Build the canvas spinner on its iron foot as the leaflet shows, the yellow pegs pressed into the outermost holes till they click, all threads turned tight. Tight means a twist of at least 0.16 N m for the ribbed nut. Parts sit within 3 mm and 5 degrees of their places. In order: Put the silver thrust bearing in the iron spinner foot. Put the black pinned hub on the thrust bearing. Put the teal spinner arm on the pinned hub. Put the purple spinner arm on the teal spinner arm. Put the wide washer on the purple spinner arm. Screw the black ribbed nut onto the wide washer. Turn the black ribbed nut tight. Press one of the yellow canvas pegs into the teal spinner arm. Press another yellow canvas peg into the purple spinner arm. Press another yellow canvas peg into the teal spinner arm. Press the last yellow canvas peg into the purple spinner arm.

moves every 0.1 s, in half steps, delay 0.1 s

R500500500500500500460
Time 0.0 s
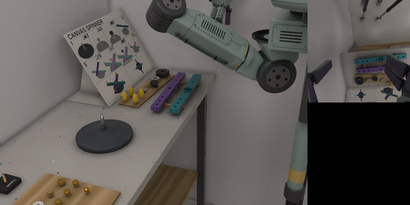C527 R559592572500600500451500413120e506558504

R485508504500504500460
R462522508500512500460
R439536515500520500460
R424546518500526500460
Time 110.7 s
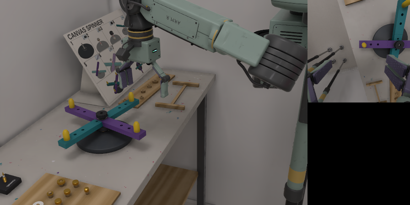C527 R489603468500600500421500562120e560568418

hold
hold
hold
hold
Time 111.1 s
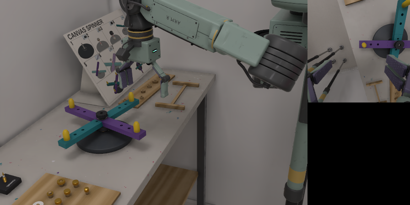C527 R489603468500600500421500562120e560568418

hold
hold
hold
hold
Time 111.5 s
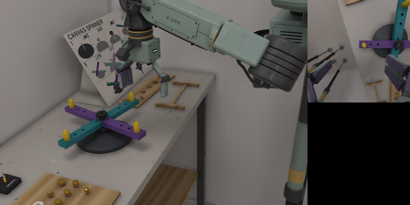C527 R489603468500600500421500562120e560568418

done
